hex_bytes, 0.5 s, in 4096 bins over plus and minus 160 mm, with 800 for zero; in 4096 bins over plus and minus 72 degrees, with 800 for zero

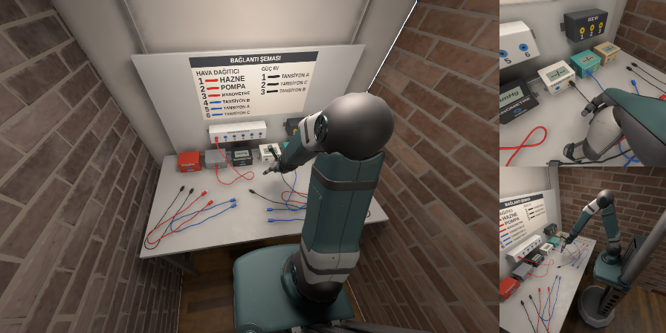R 103 655 516, -57 80 17, 73 40 56, 40, tips 15 9 124, 15 84 125, 7 44 74. Base. Head -7 50. Camera 811, 0 77 64, 100 0 0

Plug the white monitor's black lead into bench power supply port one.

4E075CBAF7CC79361F93E800800800800800800800800800800800800800800
